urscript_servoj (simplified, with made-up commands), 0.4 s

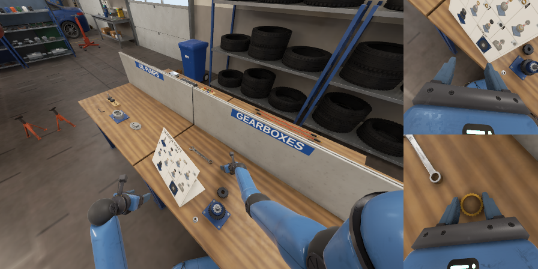R joints 11 26 38 29 -30 137, 667 -277 23, 61 13 -78, 20 -98 0, 53. L joints 11 -15 137 17 -91 154, 430 219 276, 54 -19 -82, -33 -94 0, 68. Torso joints 839. Base. Camera 111 -13 947, 69 -11 -71, -16 -99 0
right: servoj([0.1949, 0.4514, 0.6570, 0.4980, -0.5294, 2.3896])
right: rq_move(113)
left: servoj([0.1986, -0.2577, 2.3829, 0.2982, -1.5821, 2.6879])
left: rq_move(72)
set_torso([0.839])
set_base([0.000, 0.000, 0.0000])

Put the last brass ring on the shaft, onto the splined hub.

right: servoj([0.1948, 0.4382, 0.6940, 0.4788, -0.5512, 2.4122])
right: rq_move(141)
set_base([0.000, 0.000, 0.0001])
